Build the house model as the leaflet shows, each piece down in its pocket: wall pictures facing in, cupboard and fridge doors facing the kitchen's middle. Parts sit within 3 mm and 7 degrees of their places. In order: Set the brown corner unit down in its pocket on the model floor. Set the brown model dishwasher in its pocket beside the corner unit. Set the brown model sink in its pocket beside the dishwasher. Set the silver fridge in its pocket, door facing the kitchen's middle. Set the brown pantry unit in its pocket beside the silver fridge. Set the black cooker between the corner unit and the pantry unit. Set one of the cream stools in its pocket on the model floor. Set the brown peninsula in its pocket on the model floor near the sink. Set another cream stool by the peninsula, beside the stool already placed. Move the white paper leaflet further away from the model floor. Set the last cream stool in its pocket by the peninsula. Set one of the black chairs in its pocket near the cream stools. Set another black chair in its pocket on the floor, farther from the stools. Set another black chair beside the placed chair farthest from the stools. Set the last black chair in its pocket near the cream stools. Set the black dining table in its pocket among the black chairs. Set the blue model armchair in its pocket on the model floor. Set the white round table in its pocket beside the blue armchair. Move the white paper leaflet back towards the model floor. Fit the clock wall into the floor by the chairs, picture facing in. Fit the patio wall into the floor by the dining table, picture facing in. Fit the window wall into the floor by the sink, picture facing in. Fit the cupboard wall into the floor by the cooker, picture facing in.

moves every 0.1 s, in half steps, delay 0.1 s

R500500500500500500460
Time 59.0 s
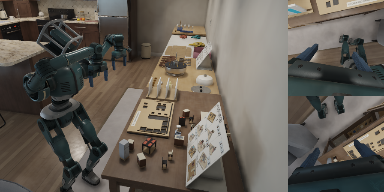C527 R431635554501600500558500582110e378593503 L454637630500600499443500418110e430601699

R497506488500504500460
R492516469500510500460
R486528443500516500460
R480538422500522500460
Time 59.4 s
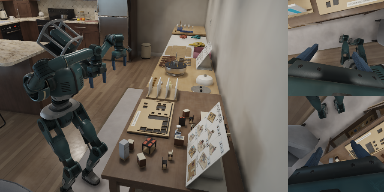C527 R430637551501600500561500580091e376594501 L455637630500600499443499418110e430601699

R477546408500528500468
R475550403500530500500e442528439
R476550400500530500500e438528445
R476550400500530500500e439532449
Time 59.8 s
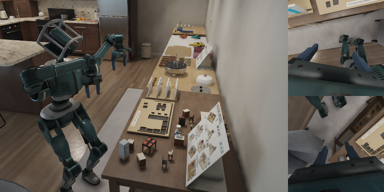C527 R425648530501600500576500565051e366600488 L455637630500600499443499418110e430601699

R474550401500530500500e441536454
R474550401500530500500e442536461
R476550400500530500500e444536466
R476550400500530500500e445536470
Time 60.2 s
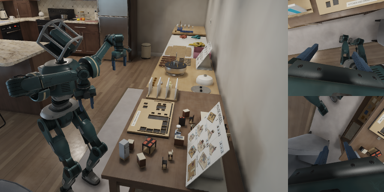C527 R420657512501600500587499549050e353607478 L454637630500600499443499418110e430602699

R476550400498530501500e449534475
R476550400498530501500e453534480
R476550402500530500500e457536483
R476550400500530500500e458532486
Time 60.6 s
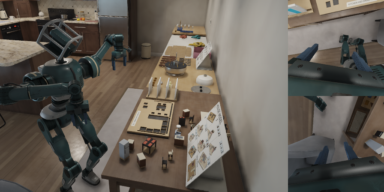C527 R413669488500600500597500526050e342615473 L454637630500600499443499418110e430601699

R475548403500530500500
R476546406500528500500
R480542417498524501500
R483534434498520501500
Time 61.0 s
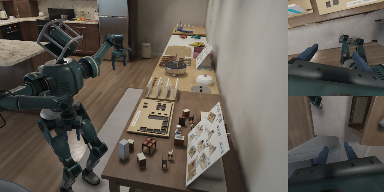C527 R409678470500600501600500507050e334622470 L454637630500600499443499418110e430601699

R491520461500512500500
R496506484
hold
R500500500498500501500
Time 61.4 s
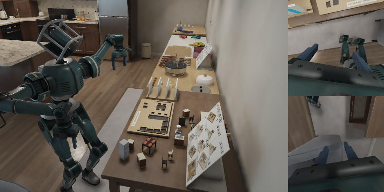C527 R406683461500600501600500497050e332625470 L454637630500600499443500418110e430601699

hold
hold
B504499505
B514497517
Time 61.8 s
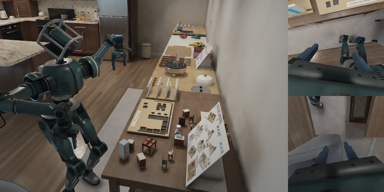C527 R406683461500600500600500497050e332625470 L454637630500600499443500418110e430601699

R502500499 B527495533
B540494549
B550493560
B557492568
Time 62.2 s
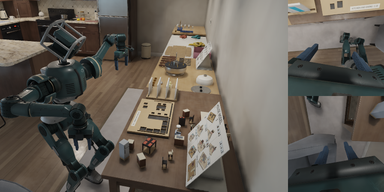C527 R430683458500600500600500508050e351624461 L460637632500600499452500412110e428601698

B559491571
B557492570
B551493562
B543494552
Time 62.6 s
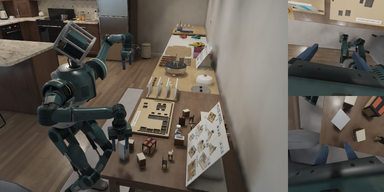C527 R476683460500600500596500528050e398624447 L470637636500600499471500404110e425602695

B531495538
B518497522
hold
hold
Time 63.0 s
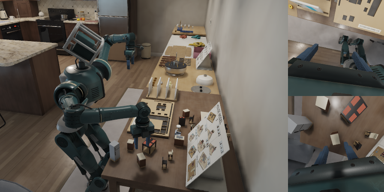C527 R498683465499600500593501538050e426624443 L475637639500600499481499402110e424601693

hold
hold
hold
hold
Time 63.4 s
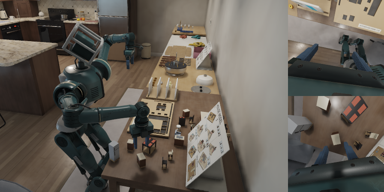C527 R497683465500600500593500537050e426624444 L474637639500600499481500402110e424601693

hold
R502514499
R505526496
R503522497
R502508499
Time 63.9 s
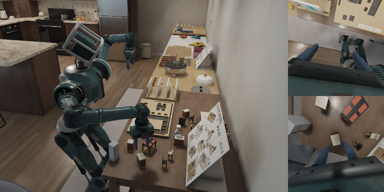C527 R498686464500600500593500537050e426625443 L474637639500600499481500402110e424601693

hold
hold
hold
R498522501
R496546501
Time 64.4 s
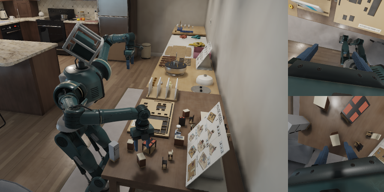C527 R498687464500600500593500537050e427626443 L474637639500600499481500402110e424601693

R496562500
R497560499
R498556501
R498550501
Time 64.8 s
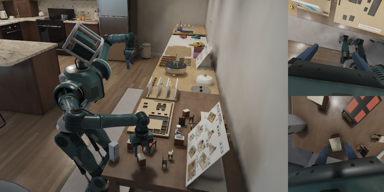C527 R497698464500600500593500537050e427630443 L474637639500600499481500402110e424601693

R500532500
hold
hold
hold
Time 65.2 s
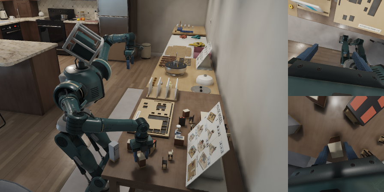C527 R497705464500600500593500537050e428632443 L474637639500600499481500402110e424601693

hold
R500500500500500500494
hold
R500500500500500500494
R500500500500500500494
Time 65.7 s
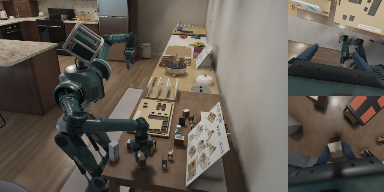C527 R497705464500600500593500537044e428632443 L474637639500600499481500402110e424601693

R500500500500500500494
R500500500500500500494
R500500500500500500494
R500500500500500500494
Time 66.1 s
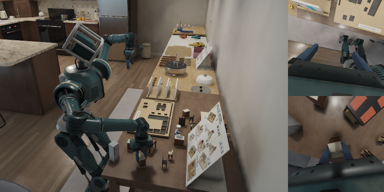C527 R497705464500600500593500537034e428632443 L474637639500600499481500402110e424601693

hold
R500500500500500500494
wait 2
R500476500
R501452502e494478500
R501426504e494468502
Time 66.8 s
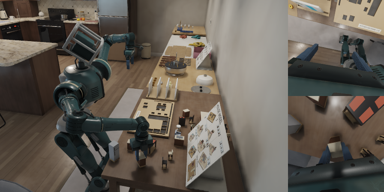C527 R497701464500600500593500537033e428632443 L474637639500600499481500402110e424601693

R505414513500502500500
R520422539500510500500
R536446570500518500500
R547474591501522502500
